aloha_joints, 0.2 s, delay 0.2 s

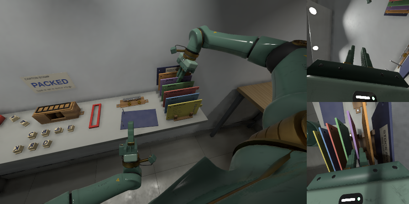R joints 105 73 -100 86 -101 94 -87, 492 -440 156, 10 28 -96, 94 -34 0, 11. L joints 49 2 -110 77 49 108 -6, 394 -110 123, 61 -38 69, 65 -25 -72, 20. Torso joints 336. Base. Head -33 46. Camera 134 -45 513, 58 -38 -72, -55 -83 0
[0.864, 0.034, -1.921, 1.349, 0.855, 1.885, -0.106, 0.18, 1.831, 1.270, -1.749, 1.493, -1.761, 1.636, -1.525, 0.10, 0.336, 0.000, 0.000, 0.000, -0.584, 0.799]

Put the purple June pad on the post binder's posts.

[0.863, 0.035, -1.921, 1.350, 0.854, 1.885, -0.107, 0.18, 1.847, 1.270, -1.746, 1.489, -1.768, 1.661, -1.534, 0.00, 0.336, 0.000, 0.000, 0.000, -0.583, 0.799]
